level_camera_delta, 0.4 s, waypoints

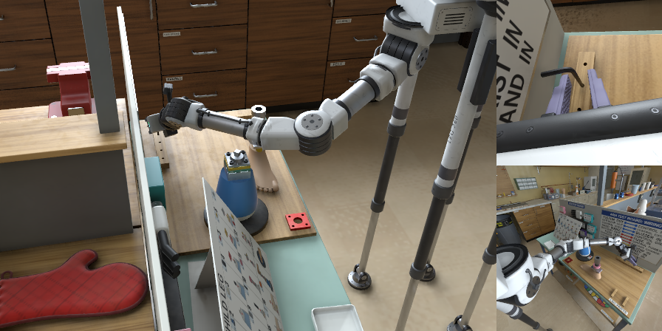R -243 997 1452, -38 65 66, 87 1 49, 26. Base. Camera 1865, 2 62 79, 100 -3 0

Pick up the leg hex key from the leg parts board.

R511463475485466483500 B500500500
